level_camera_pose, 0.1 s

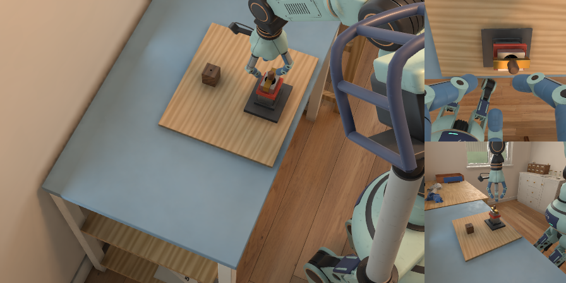R 114 1391 927, 3 100 -1, 81 -2 58, 44, tips 0 -30 146, 26 15 146, -26 15 146. Base. Camera 2392, -2 89 46, 100 2 0
R529848482503600499581498558044t500500500i500500500m500500500 B500500500

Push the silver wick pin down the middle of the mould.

R527843478503600499582498558053t500496500i504502500m496502500
